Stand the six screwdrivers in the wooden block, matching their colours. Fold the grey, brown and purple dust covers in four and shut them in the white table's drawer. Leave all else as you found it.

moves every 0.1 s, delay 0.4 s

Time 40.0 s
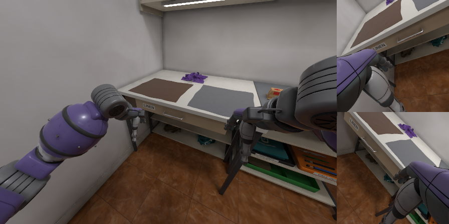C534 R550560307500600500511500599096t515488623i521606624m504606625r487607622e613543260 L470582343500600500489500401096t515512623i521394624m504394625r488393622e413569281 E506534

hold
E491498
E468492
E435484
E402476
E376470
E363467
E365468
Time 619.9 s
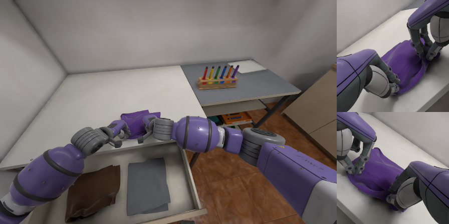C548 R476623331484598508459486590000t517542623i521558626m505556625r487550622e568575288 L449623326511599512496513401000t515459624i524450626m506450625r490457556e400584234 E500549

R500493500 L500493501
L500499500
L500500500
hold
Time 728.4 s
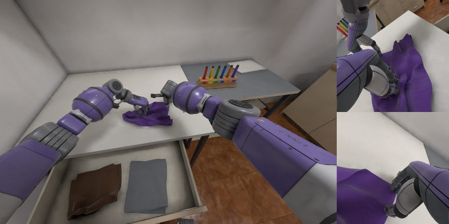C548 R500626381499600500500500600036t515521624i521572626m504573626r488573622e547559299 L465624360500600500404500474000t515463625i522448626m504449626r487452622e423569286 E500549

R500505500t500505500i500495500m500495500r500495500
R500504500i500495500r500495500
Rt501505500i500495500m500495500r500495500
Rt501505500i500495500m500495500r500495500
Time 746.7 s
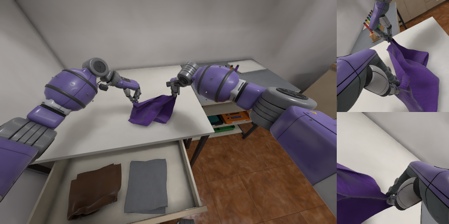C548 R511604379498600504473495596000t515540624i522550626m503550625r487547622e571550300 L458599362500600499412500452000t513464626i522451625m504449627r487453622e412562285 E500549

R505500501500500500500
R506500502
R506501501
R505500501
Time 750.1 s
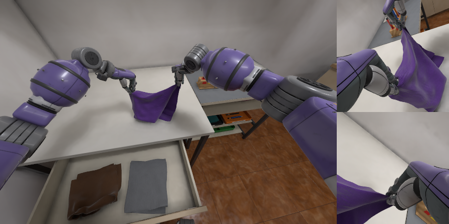C548 R514584383497599510473489596000t515540624i522550626m503550625r487547622e575540301 L456584366504600504430506428000t512463626i520450625m504450626r487453622e408559284 E500549

R498474507504500501500 L495472510504489499500
R498472507503500501500 L495470511504489499500
R498472507503500501500 L496471510504489498500
R498473507504500501500 L495471511505489498500e500487505
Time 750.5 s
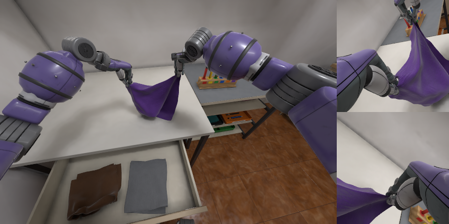C548 R514572386496599515473485595000t515540624i522550626m503550625r487547622e575535302 L454574370505599509445511417000t512463626i520450625m504450626r487453622e407556284 E500549

R498472507504500501500 L495470511505489498500
R498472506503500501500 L495469511505489498500
R498473506503500501500 L495471511505489499500
R498474507504500501500 L495472510505489499500
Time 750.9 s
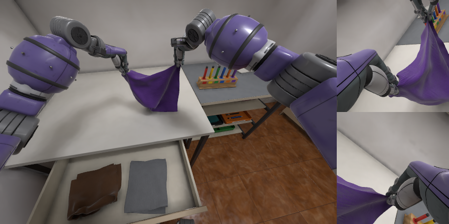C548 R513560389494598520473480594000t515540624i522550626m503550625r487547622e573530303 L452562374506599516460517410000t513463626i520450625m504450626r487453622e408551287 E500549

R499477506503500501500 L496475509504491498500
R498480505502500501500e496488500 L497478508503492499500
R499485504502500501500 L497484506502494499500
R499490503502500500500 L498489504502496499500
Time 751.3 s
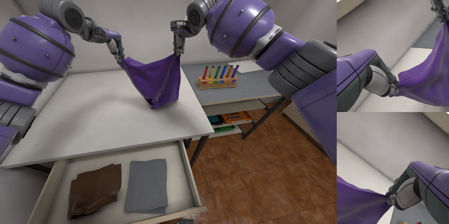C548 R512547393493597525474474593000t515540624i522550626m503550625r487547622e570525304 L450548380505597524476525406000t513463626i520450625m504451626r487453622e410546290 E500549

R500494501 L499494502
R500498500
hold
L501500500
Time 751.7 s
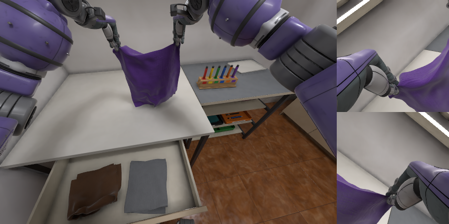C548 R511540395492596528474471592000t515540624i522550626m503550625r487547622e569521304 L448539383504596529487529405000t513463626i520450625m504451626r487453622e412542292 E500549

hold
L500500500
hold
hold
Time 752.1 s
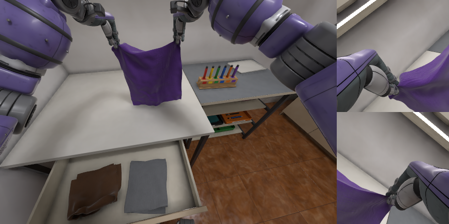C548 R511538395492596528474470592000t515540624i522550626m503550625r487547622e569521304 L448539383504595530488530405000t513463626i520450625m504451626r487453622e412542293 E500549

hold
hold
hold
hold
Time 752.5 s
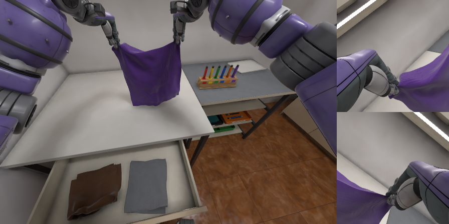C548 R511539395492596528474470592000t515540624i522550626m503550625r487547622e569521304 L448538383504595530488530405000t513463626i520450625m504451626r487453622e412542293 E500549

hold
hold
hold
R506500497 L497496499500496500500
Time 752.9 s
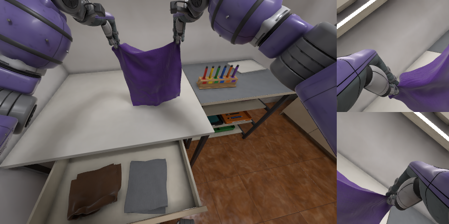C548 R511539395492596528474470592000t515540624i522550626m503550625r487547622e569521304 L448539383504595530488530405000t513463626i520450625m504451626r487453622e412542293 E500549

R511501494 L495493496500493500500
R510507488499501500500 L496495490500493501500
R506513482498500500500 L498502485499494501500
R504516480498500500500 L500510482498497500500
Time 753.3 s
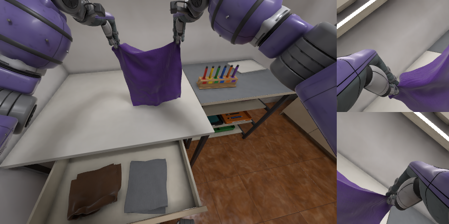C548 R511539395492596528474470592000t515540624i522550626m503550625r487547622e570521304 L448538383504595529489530405000t513463626i520450625m504451626r487453622e412542293 E500549

R504516480498500500500 L502515480498499500500
R503516481498500499500 L503516480498500500500
R504517481498500499500 L503517480497500500500
R504517481498500499500e515505493 L503518480
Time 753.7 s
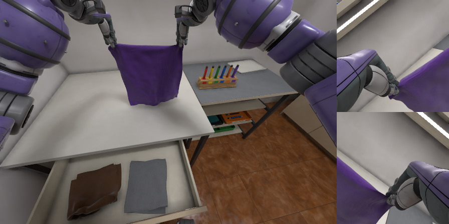C548 R515542389492596527474472592000t515540624i522550626m503550625r487547622e578525301 L447538378500596529498529404000t513463626i520450625m504451626r487453622e410543291 E500549

R503517481498500500500 L503518480498500500500
R503517481498500500500 L503518480498500500500e489507487
R504519482498500499500 L503519481498500500500
R504519482498500499500 L504519481498500500500
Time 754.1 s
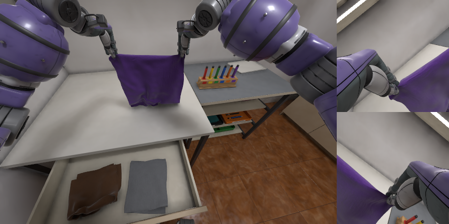C548 R517550380493597525474474593000t515540624i522550626m503550625r487547622e584528299 L448545369500597526498526403000t513463626i520450625m504451626r487453622e406548286 E500549

R503519482498500500500 L503520481497500500500
R503518482498500500500 L503519481
R503518482 L503519481498500500500
R503518482498500499500 L503519482498500500500
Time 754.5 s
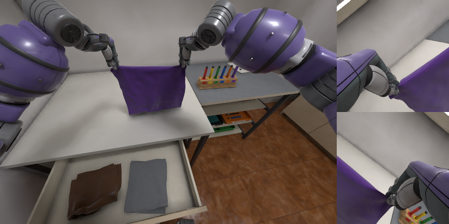C548 R518558372494597522474477594000t515540624i522550626m503550625r487547622e590532296 L449554361500597524498524403000t513463626i520450625m504451626r487453622e401552280 E500549

R503519482 L503520481498500500500
R504519483498500500500 L503519482498500500500
R504519482 L503519482498500500500
R503519482498500500500 L504519481498501500500
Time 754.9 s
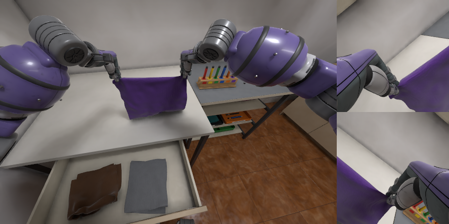C548 R519566364494598520474479594000t515540624i522550626m503550625r487547622e594536292 L451562352500598521498521402000t513463626i520450625m504451626r487453622e398556275 E500549

R503518482498500499500e508504493 L504519481498501500500
R503518482 L503519481498500500500
R503518482498500500500 L503519482
R503516484 L503517484498500500500
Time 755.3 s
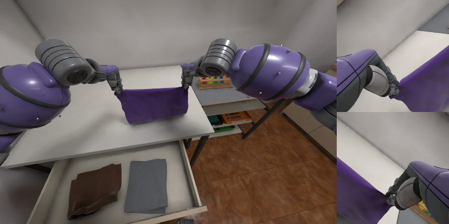C548 R521574356494598518474481595000t515540624i522550626m503550625r487547622e598540289 L452571344500598519498519402000t513463626i520450625m504451626r487453622e396559269 E500549

R502513487499499499500 L502514486
R502511491 L502511490499500500500
R502508493499500500500 L501508493499500500500
hold
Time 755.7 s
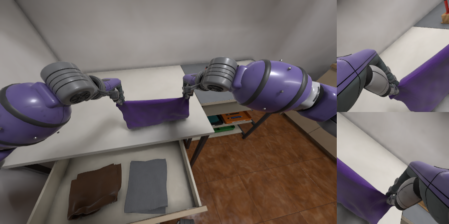C548 R522582348495599515474484595000t515540624i522550626m503550625r487547622e601543285 L454579336500599517498517401000t513463626i520450625m504450626r487453622e393562264 E500549

R500501499t507543473 L500501499
hold
L500500500
hold
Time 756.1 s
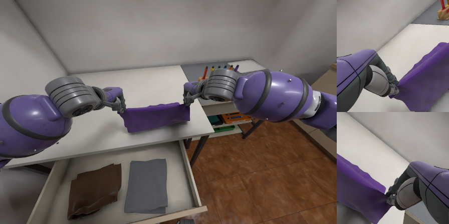C548 R523586344495599514473485595000t515540624i522550626m503550625r487547622e602545284 L455583332500599515498515401000t513463626i520450625m504450626r487453622e393563262 E500549

hold
hold
L499500501
hold
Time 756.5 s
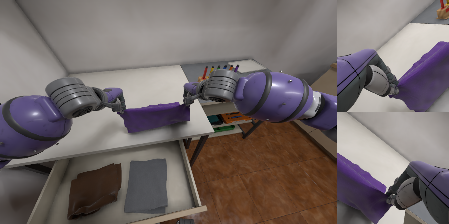C548 R523586344495599514473485595000t515540624i522550626m503550625r487547622e602545284 L455583332500599515498515401000t513463626i520450625m504450626r487453622e393563262 E500549

hold
hold
R499503505502500500500 L499503505502500500500
R498506511503500500500 L497507511504500500500
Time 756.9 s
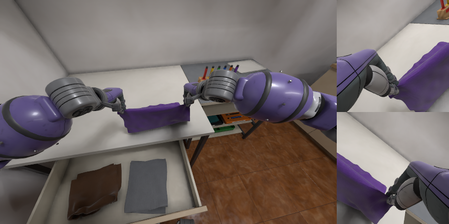C548 R523586344495599514473485595000t515540624i522550626m503550625r487547622e602545284 L454583332500599515498515401000t513463626i520450625m504450626r487453622e393563262 E500549

R497509517505500501500 L496510517505500500500
R496510520506500502500 L495512520506500500500e500503498
R496512521506500502500e494508503 L495513521506500500500
R496512521507500501500 L495513522507500500500
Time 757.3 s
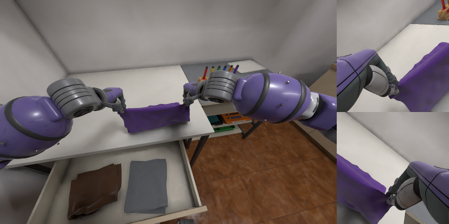C548 R522588346495599516473483595000t515540624i522550626m503550625r487547622e601546285 L454585334500598518498518402000t513463626i520450625m504450626r487453622e393564261 E500549

R497512520507500501500 L496515521507500500500
R497515518506500502500 L496517519506500500500
R497516518506500502500 L496518518506500500500
R497518517506500502500 L496519518506500500500
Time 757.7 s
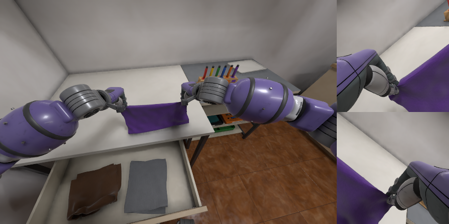C548 R520592355493596526474474593000t515540624i522550626m503550625r487547622e598549286 L452590344500596527498527404000t513463626i520450625m504451626r487453622e394566260 E500549

R497518516506500502500 L496519518506500500500
R497518517506500502500 L496520518506500500500
R497518517505500501500 L497519517506500499500
R498519516505500501500e489513501 L497521516506500499500
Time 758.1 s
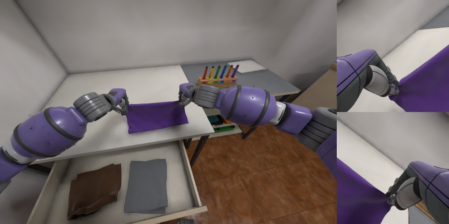C548 R519599364491594534474465590000t515540624i522550626m503550625r487547622e595555286 L450597352500594535498535406000t513463626i520450625m504451625r487453622e396570259 E500549

R498519514506500502500e489514498 L497521514506500500500
R498521511506500502500e489518496 L497522512506500500500
R499519510506500502500e489517496 L498520510506500500500
R499518508505500501500 L498519508505500500500
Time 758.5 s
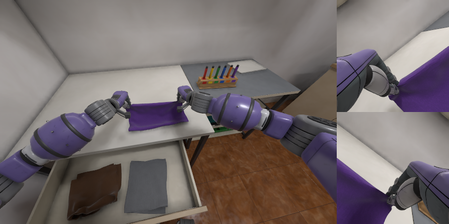C548 R517607371489591541475458587000t515540624i522550626m503550625r487547622e590561286 L449606360501590543498543410000t513463626i520450625m504451625r487453622e400575259 E500549

R499510507504501501500 L498512507504500500500
R500509504503501501500 L499510504503500500500
L499505502
hold
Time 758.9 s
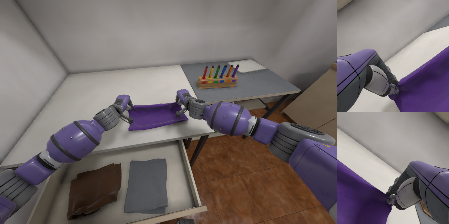C548 R516615376486587548476450583000t515540624i522550626m503550625r487547622e585568285 L448615366501586550498550414000t513463626i520450625m504451625r487453622e405581257 E500549

R500500500
L500500500
hold
hold
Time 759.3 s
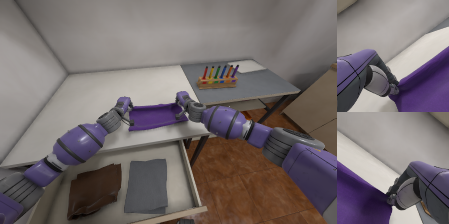C548 R516617377486585550477448582000t515540624i522551626m503550625r487547622e583571284 L447617367501585552498553415000t513463626i520450625m504451625r487453622e407583257 E500549

R500501503 L500500502
R499502506 L500501505
R498503508499499500500 L500503508499500500500
R498504508 L499505508498500500500
R499506503497500499500 L500507504497500500500
R500508498495500498500 L501509499495500500500
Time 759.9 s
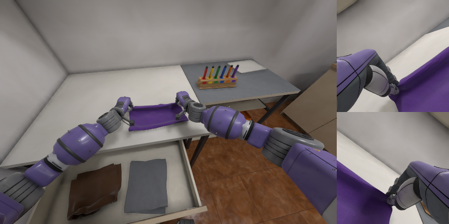C548 R516618378486585550477448582000t515540624i522551626m503550625r487547622e582571284 L447617367501585552498552415000t513463626i520450625m504451625r487453622e407583257 E500549

R500508496495500498500 L502509496495500500500
R500508496496500499500 L501508496496500500500
R500506497497500500500 L501506498497500500500
R500505498498500499500 L500504499497500500500
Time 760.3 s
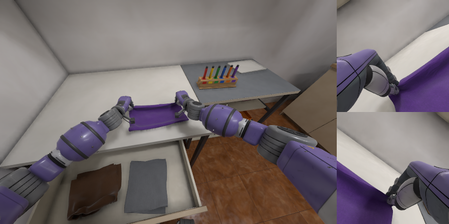C548 R516620380487587547476451584000t515540624i522550626m503550625r487547622e580570286 L447620370501587549498549413000t513463626i520450625m504451625r487453622e408582260 E500549

hold
L500502499
hold
hold
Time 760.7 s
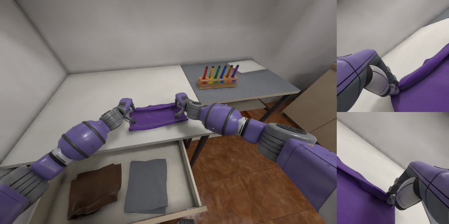C548 R516623378488590542475456586000t515540624i522551626m503550625r487547622e580569287 L448623368501590544498544410000t513463626i520450625m504451625r487453622e408582261 E500549

hold
R500500500497500500500 L500499501498500500500
R500500501494500499500 L500499502495499500500e497492510
R500500502492501498500 L500500502492498500500
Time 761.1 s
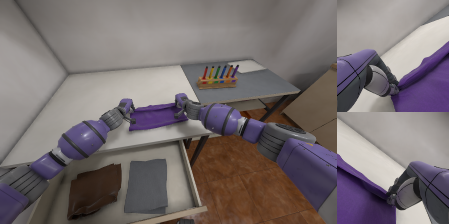C548 R516624378489590542475457587000t515540624i522551626m503550625r487547622e580569287 L448624368501590543498543410000t513463626i520450625m504451625r487453622e408582261 E500549

R500500502490501498500 L500501502490498500500
R500500503490502497500e492481514 L500500502489498500500
R499500503490502497500 L500499502489498500500
R500500503489501498500 L500500502490498500500
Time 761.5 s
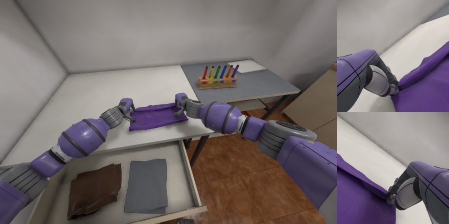C548 R516624378490592537475462589000t515540624i522551626m503550625r487547622e579566290 L448624368501592538499538408000t513463626i520450625m504451625r487453622e407579264 E500549

R500501502489501498500 L500500503490498500500
R500500502491501497500 L500500503491498500500
R499500502493501498500 L500500502492498500500
R500500502494501499500 L499500501494498500500
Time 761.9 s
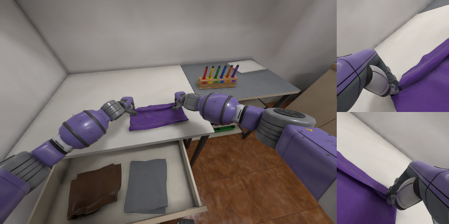C548 R516624379494597523476477594000t515540624i522551626m503550625r487547622e575559295 L448624368500597524502524403000t513463626i520450625m504451625r487453622e409575270 E500549

R500501501496501499500t507542474i495471484 L500500501496499500500t504476491i500513495
R500500501498500499500t505533482i497479489m502492495r500504500 L500501501t504482494i500508497m500502498r500497500
R500500502t502515494i498492496m501498498r500505500 L500500502t503489497i500502499m500500499r500496500
R500500502t501495500i499509500m501509500r500514501 L499499503t502501499i499492500m500492500r500489500
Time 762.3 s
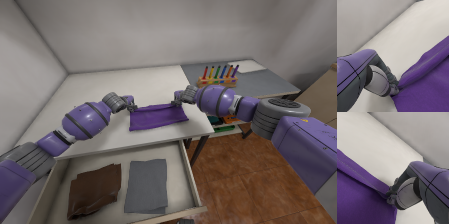C548 R516624379497599510477489597000t515540624i522551626m503550625r487547622e571555298 L448624369499599511505511401000t513463626i520450625m504451625r487453622e411573275 E500549

R500500502t501497501i499503499m500504500r500506500 L499499503t503495499i500496500m500498500r500497500
R499500503t501490501i499508498m500509500r500508500 L500500503t503501499i500491499m501493500r500494500
R499500503t500495501i500504499m500504500r500502499 L500500502t501500500i500496500m500498500r500499500
R499499502t500492500i500508500m500507500r500507500 L500500502t500507500i500492500m500493500r500493500
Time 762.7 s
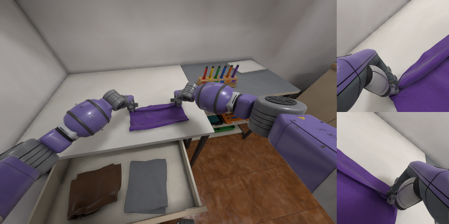C548 R516624380498600507477492597000t514541623i522553626m504552625r487551622e570555299 L448624369499600508505508400000t513463626i521450625m504449625r487450621e412573276 E500549

R499499502t500497500i500503501m500502500r500504500 L500500502t499503500i500498500m500498500r500497500
R499500502t500492500i500507501m500507500r500508500 L501500502t500508500i500494500m500494500r500493500
R500500502t500497500i500503500m500503500r500503500 L500500502t500502500i500499500m500499500r500498500
R500500502t500493500i500507500m500507500r500507500 L500500502t500507500i500494500m500494500r500493500
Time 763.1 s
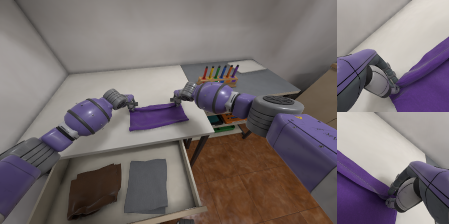C548 R516624381498600507477492597012t515534624i521560624m504561625r487560621e569555299 L448624370499600508506508401005t516462625i521442625m504443625r487443621e412573276 E500549

R499500503t500492500i500508500m500508500r500508500 L500500502t500510500i500490500m500490500r500490500
Rr500508500 Lt500512500i500489500m500488500r500488500
Rt500495500 Lr500492500
Ri500502500
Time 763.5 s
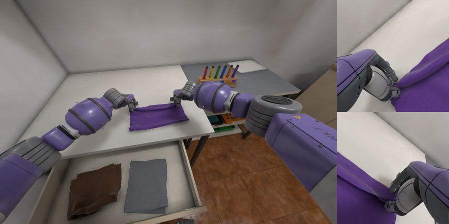C548 R515624382498600507477492597024t515528624i521566625m504566625r487566622e568555299 L448624371499600508505508401016t515468625i521437625m504438625r487437621e413573277 E500549

hold
hold
hold
R499489499499500500500 L501489500499500500500
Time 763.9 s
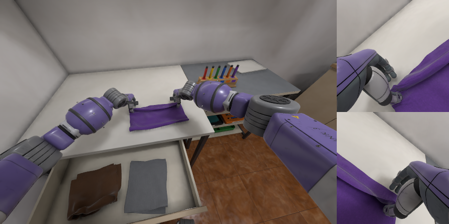C548 R515624382498600507477492597039t515520624i521574625m504574625r487575622e567555299 L448624372499600508505508401039t515480625i521426625m504426625r487425621e413573277 E500549

R497478499t500503500i500497500m500498500r500497500 L503479500498500499500t500495500i500502500m500503500r500503500
R490478497498499499500t500505500i500492500m500492500r500495500e500485505 L510478500497501499500t500493500i500508500m500505500r500508500
R483485494497498499500t500505500i500490500m500491500r500495500 L518485498496502500500t500493500i500505500m500505500r500505500
R478488492497497499500t500504500i500495500m500496500r500495500 L522489497497502500500t500494500i500505500m500505500r500505500
R479491492497497499500t500504500i500497500m500497500r500495500 L521491497498502500500i500504500m500505500r500504500
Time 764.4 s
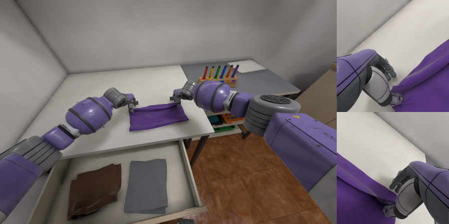C548 R515621382498600507477493597040t515519624i521574625m504574625r487575622e568552300 L448621372499600508505508400040t515481625i521426625m504426625r487425621e413571278 E500549

R487495495r500495500 L514494498t500497499i500502500m500501500
Rt500504500 L505498500499500500500t500492498i500505499m500502499
Rt500507499i500495499m500498500 Lt500498500i500501500m500501500
R500500500t500501500i500499500m500499500 Lt500494498i500504499m500503499
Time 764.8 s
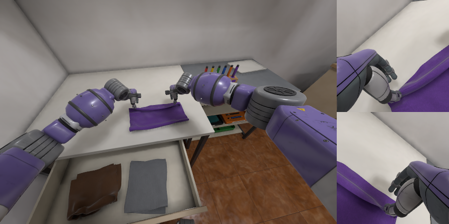C548 R507614379499600503474497596026t515525624i521566625m504566625r487569622e565549302 L456614371500600503503503400025t515472625i521433625m504432625r487432622e416570281 E500549

R499501499m500501500 L500501499t501493498i499504499m500503499
R497507496498496500500i500503500m500502500r500501500 L506506498499502500500t500497499i500501500m500501500r500499500e502498502
R494513494497493499500t500496500i500504500m500504500r500504500 L513512496497503500500t500506501i500495501m500497501r500497500
R494517494497493499500t500496500i500505500m500504500r500505500 L515515496497503500500t499513502i500492501m500495501r500496500
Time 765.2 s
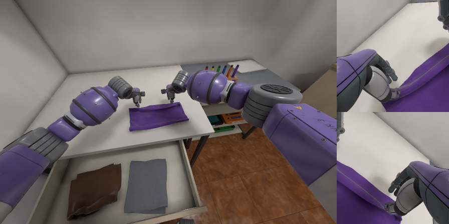C548 R505613378500600502473498596018t515531624i521563625m504564625r487565622e564548302 L458613370500600502503502400017t515467624i521436625m504434625r487435621e417570282 E500549

R496519494497495499500t500496500 L512517496497503500500i500493501r500496500
R497518497 L507519498m500497500
R498517499500499500500i500501500 L504520500
R499511500 L501512500
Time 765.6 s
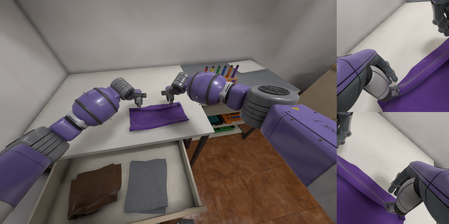C548 R503617377500600499467501594024t515527624i521566625m504567625r487567622e562551302 L462617369500600499500499400016t515466623i521436625m504434625r487433621e419571283 E500549

L500503500
L500500500
hold
hold
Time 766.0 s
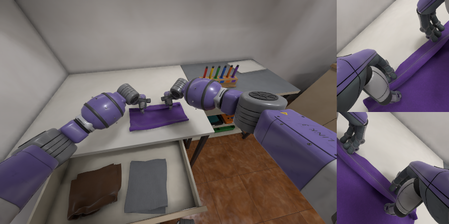C548 R502625375501600497463503593030t515524624i521569625m504569625r487570622e559554301 L465625368500600497498497400029t515475624i521431626m504431625r487430622e422573283 E500549

R500501500
L500501500
R500502500 L500502500
hold
R500501500 L500501500
R500501500t500497500i500503500m500503500r500503500 L500501500t500503500i500498500m500498500r500498500
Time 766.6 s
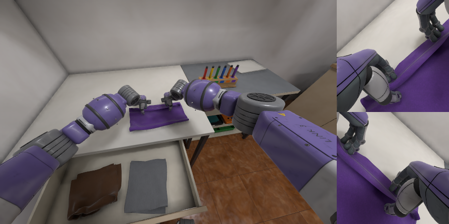C548 R502625375501600497463503593030t515524624i521569625m504569625r487570622e559554301 L465625369500600497498497400029t515475624i521431626m504431625r487430622e422573283 E500549

L500502500t500504500i500497500m500497500r500497500
R500502500m500503500
L500501500
R500502500t500497500i500503500m500503500r500503500 L500502500t500502500i500497499m500498500r500498500
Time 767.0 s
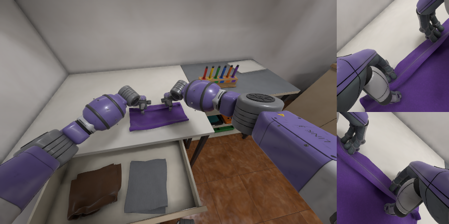C548 R502626376501600497463503593030t515524624i521569625m504569625r487570622e559555301 L465626369500600497498497400030t515475624i521431626m504430625r487430622e422573283 E500549

Rt500497500i500505500m500505500 Lt500503500i500495499m500496500r500497500
Rt500497500i500505500 L500502500i500494500
Ri500505501m500504501 Lm500496500
Rt500497500i500506501m500505501r500503500 Lt501503500i500494500m500495500r500497500
